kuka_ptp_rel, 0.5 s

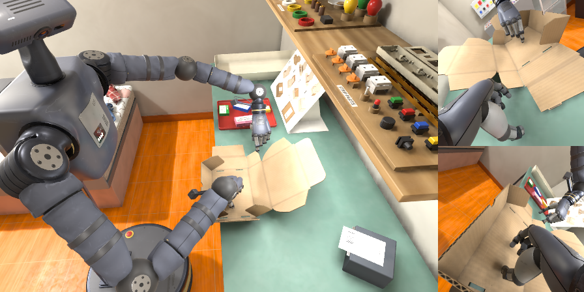R joints 37 31 -53 97 64 -61 -45, 495 -50 867, 19 0 -98, 6 100 1, 27, tips 13 19 123, 14 77 125, 6 44 73, -10 41 65, -21 39 58. L joints 74 28 -98 40 132 -67 -91, 625 221 875, -3 0 -100, -4 100 0, 43, tips 15 -7 124, 15 -87 125, 6 -44 75, -10 -41 66, -21 -39 60. Torso joints 763. Base. Camera 449 -629 1664, 2 74 -68, 100 -6 -4

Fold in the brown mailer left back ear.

R: PTP_REL {A1 -0.03, A2 0.08, A3 0.05, A4 0.02, A5 0.10, A6 0.03, A7 -0.09}
R: GRIP(35.2)
L: PTP_REL {A1 -3.66, A2 10.51, A3 6.02, A4 18.60, A5 2.18, A6 9.50, A7 -1.80}
L: GRIP(43.1)
